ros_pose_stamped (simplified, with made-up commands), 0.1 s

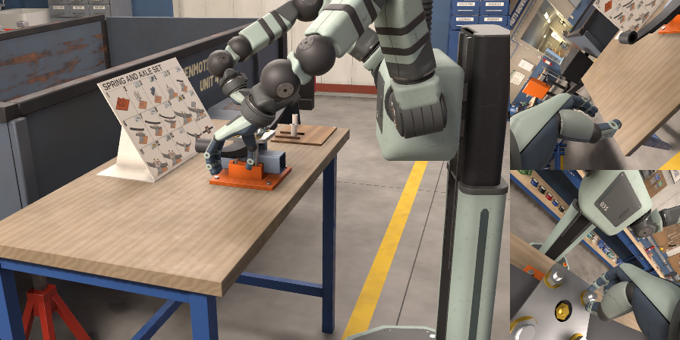R 435 -64 939, -3 2 -100, -84 54 4, 3, tips 3 27 103, 15 50 104, 6 37 54, -9 35 49. L 433 379 999, 0 0 -100, -97 25 0, 40, tips 37 -22 103, 17 -75 105, 6 -75 107, -11 -74 102. Base. Camera 278 1467 1388, 10 -94 -34, -99 -10 -3
right_pose: {position: {x: 0.4355, y: -0.0641, z: 0.9385}, orientation: {x: 0.478, y: -0.878, z: -0.016, w: 0.010}}
right_gripper: {position: 0.0031}
right_thumb: {thumb_x: 0.0034, thumb_y: 0.0275, thumb_z: 0.1030}
right_index: {index_x: 0.0149, index_y: 0.0499, index_z: 0.1039}
right_middle: {middle_x: 0.0055, middle_y: 0.0365, middle_z: 0.0539}
right_ring: {ring_x: -0.0087, ring_y: 0.0351, ring_z: 0.0486}
left_pose: {position: {x: 0.4327, y: 0.3794, z: 0.9985}, orientation: {x: 0.612, y: -0.791, z: 0.002, w: 0.001}}
left_gripper: {position: 0.0401}
left_thumb: {thumb_x: 0.0366, thumb_y: -0.0220, thumb_z: 0.1030}
left_index: {index_x: 0.0166, index_y: -0.0748, index_z: 0.1052}
left_middle: {middle_x: 0.0057, middle_y: -0.0745, middle_z: 0.1068}
left_ring: {ring_x: -0.0113, ring_y: -0.0741, ring_z: 0.1025}
base: {forward: 0.0000, left: 0.0000, turn_left: 0.000}

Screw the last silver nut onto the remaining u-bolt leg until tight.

right_pose: {position: {x: 0.4384, y: -0.0610, z: 0.9390}, orientation: {x: 0.459, y: -0.888, z: -0.017, w: 0.006}}
right_gripper: {position: 0.0000}
right_thumb: {thumb_x: 0.0234, thumb_y: 0.0604, thumb_z: 0.0860}
right_index: {index_x: 0.0187, index_y: 0.0245, index_z: 0.0901}
right_middle: {middle_x: 0.0055, middle_y: 0.0375, middle_z: 0.0532}
right_ring: {ring_x: -0.0087, ring_y: 0.0360, ring_z: 0.0468}
left_pose: {position: {x: 0.4331, y: 0.3799, z: 0.9980}, orientation: {x: 0.612, y: -0.791, z: 0.002, w: 0.001}}
left_gripper: {position: 0.0399}
left_thumb: {thumb_x: 0.0367, thumb_y: -0.0219, thumb_z: 0.1029}
left_index: {index_x: 0.0162, index_y: -0.0740, index_z: 0.1051}
left_middle: {middle_x: 0.0060, middle_y: -0.0736, middle_z: 0.1066}
left_ring: {ring_x: -0.0112, ring_y: -0.0747, ring_z: 0.1025}
